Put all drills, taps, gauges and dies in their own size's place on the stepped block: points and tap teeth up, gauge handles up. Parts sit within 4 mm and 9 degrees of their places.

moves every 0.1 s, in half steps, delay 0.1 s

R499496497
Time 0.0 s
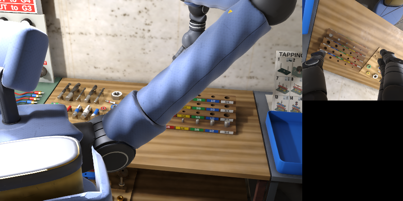C532 R545666577500600500404500473152t500408677i515590678m485590678e570563470

B500503502
B501511508
B502522516
B502533524
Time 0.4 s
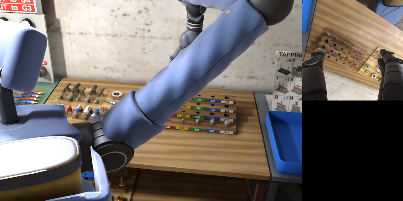C532 R540666579499600500404499472152t500408677i515590678m485590678e567563471

R491494496 B502543532
B503552539
B503557543
B503563547
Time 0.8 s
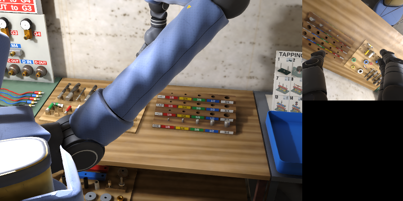C532 R503666586500600500407500462152t500408677i515590678m485590678e545563480

B503566549
B503568550
B503567549
B503564548
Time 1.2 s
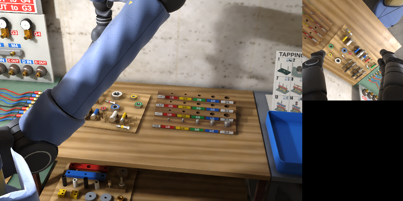C532 R451666589500600500414500449152t500408677i515590678m485590678e508563491

B502559544
B502553539
B502544533
B502535527
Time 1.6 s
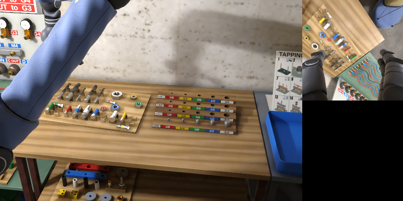C532 R406666586500600500421500439152t500408677i515590678m485590678e474563496

B502524518
B501513510
hold
hold
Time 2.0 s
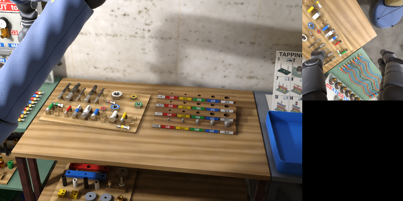C532 R390666583500600500424500435152t500408677i515590678m485590678e458563497

hold
hold
hold
hold
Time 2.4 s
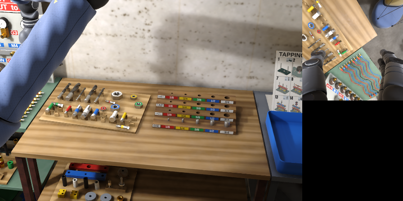C532 R390666584500600500424500435152t500408677i515590678m485590678e458563497

hold
hold
hold
Re503500508
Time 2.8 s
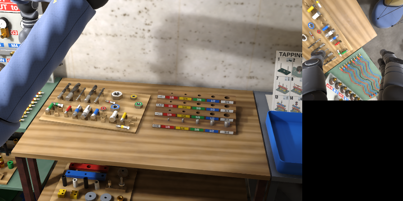C532 R390666584500600500424500435152t500408677i515590678m485590678e458563497

R498498495e506496511
Re509494514
Re511492517
Re511488517
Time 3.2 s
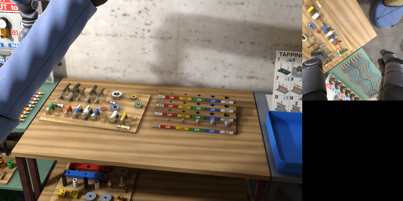C532 R390666583500600500424500435152t500408677i515590678m485590678e459561498

Re512486520
Re514486520
Re514484520
Re512486520
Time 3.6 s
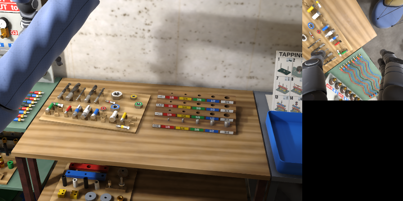C532 R390666583500600500424500435152t500408677i515590678m485590678e461557501

Re510486519
Re509488516
R500494496e509490514
Re508494512
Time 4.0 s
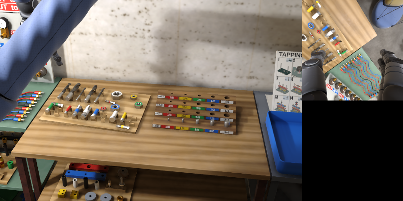C532 R390666583500600500424500435152t500408677i515590678m485590678e463553504

hold
hold
hold
hold
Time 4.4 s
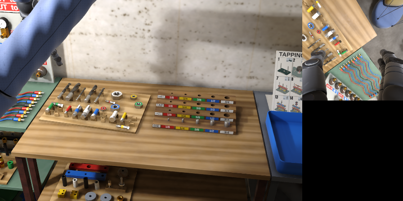C532 R390666583500600500424500435152t500408677i515590678m485590678e463552505

hold
R499502502500488500500t500503500i500497500m500497500
R498510506500476500500t500512500i500489500m500489500
R497516507500470500500i500489500m500489500
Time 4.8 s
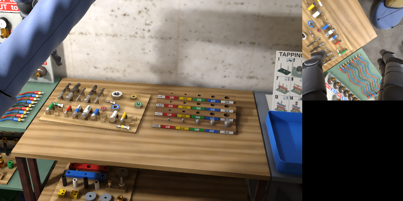C532 R390667584500600500428500431152t500410677i515588678m485588678e463552506

R499518508500468500500t500510499i500490499m500490499
R499516508502468501500t500508499i500490499m500490499
R497516507502468501500t500507500i500489500m500489500
R497516507500468500500t500506500i500488500m500488500
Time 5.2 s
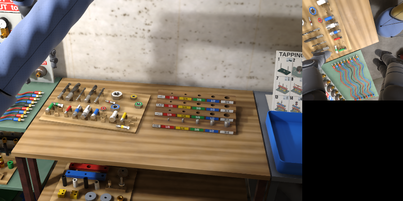C532 R390671587500600500446500416125t500425676i515572678m485572678e462552508

R497516507500468500500t500506500i500488500m500488500
R496516509502468501500t500507500i500488500m500488500
R498516510502468501500t500508500i500488500m500488500
R499516513500468500500t500508500i500488500m500488500
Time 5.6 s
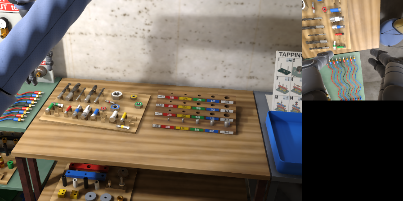C532 R389676589500600500469500405103t500433677i515558678m485558678e460553511

R499516515500468500500t500509500i500488500m500488500
R498518516499468502500t500509500i500488500m500488500
R500518517499468502500t500510500i500488500m500488500
R501518520500468500500t500509500i500488500m500488500
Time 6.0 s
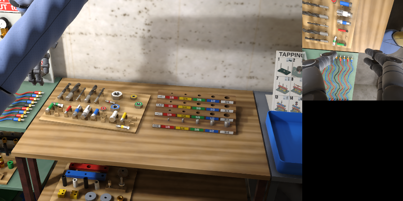C532 R389680593500600499493499400077t500444677i515543678m485543678e457553515

R500518522498468499500t500511500i500488500m500488500e474500529
R499520525498468499500t500512500i500488500m500488500e471500532
R500520528498468499500t500512500i500488500m500488500
R499520530497468501500t500512500i500495500m500495500
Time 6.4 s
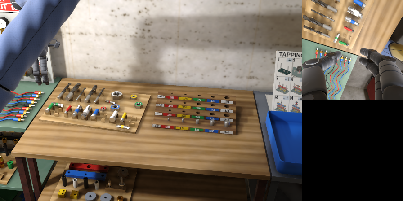C532 R389685599501600497517497401049t500457677i515529678m485529678e452553520

R500520532497468501500t500512500i500495500m500495500
R502520533498468499500t500512500i500496500m500496500
R502520533499470497500t500501500i500499500m500499500
R502520535497470497500t500505498i500493498m500493498
